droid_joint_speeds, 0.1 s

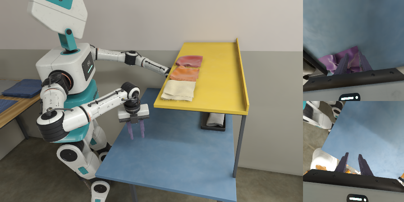R joints 96 74 -94 115 99 -86 -55, 389 -315 183, -2 14 -99, 99 11 0, 40. L joints 75 12 -90 47 61 -83 -74, 630 212 37, 14 33 -93, -92 40 0, 40. Torso joints 381. Base. Camera 497 -1097 841, -3 85 -52, 100 -2 -9

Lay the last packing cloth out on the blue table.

[0.00, 0.00, 0.00, -0.01, 0.00, 0.00, -0.01, 0.69, -0.05, -0.07, -0.04, -0.11, -0.09, 0.09, 0.07, 0.69, 0.000, 0.000, 0.000, 0.00]
